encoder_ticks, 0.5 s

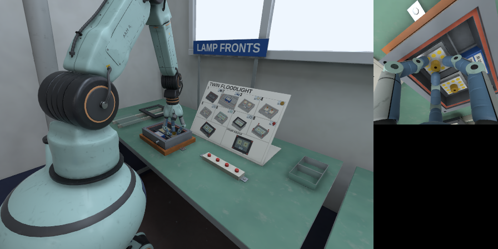R joints -29 32 119 -8 23 -85, 355 215 54, 1 1 -100, -53 85 1, 28, tips 0 -22 146, 19 11 147, -19 11 146. Torso joints 291. Base. Camera -64 -452 450, 55 73 -41, 80 -60 -1
1712,2413,3402,1959,2304,1078,28,0,-22,146,19,11,147,-19,11,146,291,0,0,2048

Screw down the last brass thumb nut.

1712,2413,3402,1955,2304,408,28,0,-22,146,19,11,147,-20,11,147,291,0,0,2048
